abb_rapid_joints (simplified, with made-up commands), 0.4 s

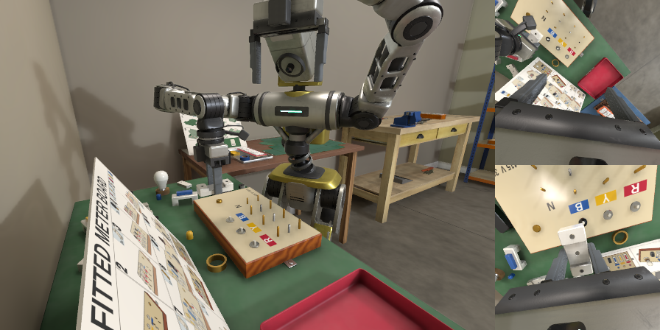R joints 101 31 -97 102 -80 87 -76, 423 -92 941, -1 1 -100, 55 83 0, 39. L joints 137 18 -109 66 -48 106 -133, 449 111 1208, 0 0 -100, 0 100 0, 110. Torso joints 362. Base. Camera 895 288 1183, -82 -48 -29, -50 86 -2
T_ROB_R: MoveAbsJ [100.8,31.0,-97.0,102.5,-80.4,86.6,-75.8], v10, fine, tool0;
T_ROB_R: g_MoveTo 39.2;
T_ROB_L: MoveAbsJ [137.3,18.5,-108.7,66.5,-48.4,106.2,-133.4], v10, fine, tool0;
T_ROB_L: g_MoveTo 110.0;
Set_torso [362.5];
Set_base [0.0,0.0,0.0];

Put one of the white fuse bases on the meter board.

T_ROB_R: MoveAbsJ [100.1,17.6,-94.7,100.8,-77.7,85.1,-66.3], v300, fine, tool0;
T_ROB_R: g_MoveTo 29.2;
T_ROB_L: MoveAbsJ [137.2,18.6,-108.8,66.7,-48.5,106.1,-133.3], v10, fine, tool0;
